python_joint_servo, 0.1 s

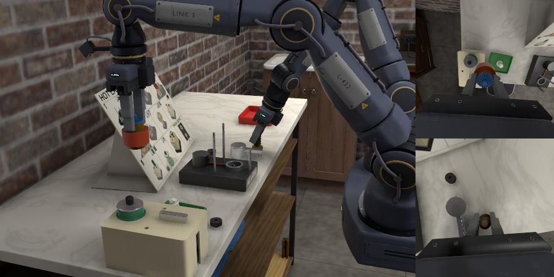R joints -8 25 -14 121 -61 16 56, 474 -248 43, 42 -5 -91, -11 -99 0, 23. L joints -10 40 -34 42 2 97 -15, 577 333 272, 0 0 -100, 0 -100 0, 35. Torso joints 511. Base. Camera 132 1123 555, 32 -88 -34, -94 -34 -3
right.servo_j([-0.141, 0.433, -0.236, 2.104, -1.067, 0.278, 0.976])
right.gripper.move(0.023)
left.servo_j([-0.183, 0.703, -0.587, 0.738, 0.031, 1.689, -0.265])
left.gripper.move(0.035)
torso.move(0.511)
base.move(0.000, 0.000, 0.000)

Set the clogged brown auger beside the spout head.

right.servo_j([-0.161, 0.465, -0.279, 2.109, -1.116, 0.233, 1.022])
right.gripper.move(0.039)
left.servo_j([-0.184, 0.702, -0.588, 0.737, 0.031, 1.691, -0.264])
left.gripper.move(0.000)
